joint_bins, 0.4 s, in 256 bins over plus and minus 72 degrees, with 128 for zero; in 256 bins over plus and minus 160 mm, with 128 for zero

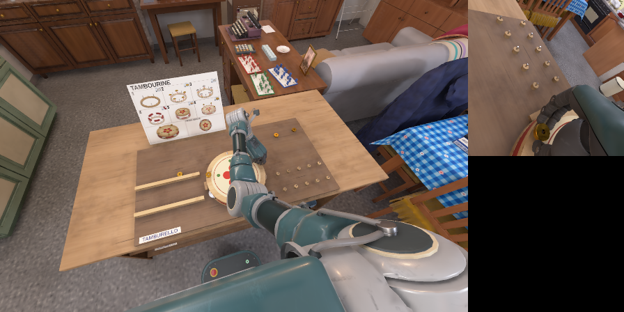R joints 34 -13 22 62 -51 -115 127, 499 -230 79, 0 0 -100, -84 -55 0, 21, tips 15 28 124, 24 65 126, 6 64 125, -10 43 56, -22 42 51. Torso joints 855. Base. Camera 121 -21 763, 52 -14 -84, -27 -96 0

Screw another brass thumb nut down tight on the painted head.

105 151 78 157 158 133 90 72 128 126 128 128 130 128 128 130 128 128 128 128 128 128 128 127 128 128 128
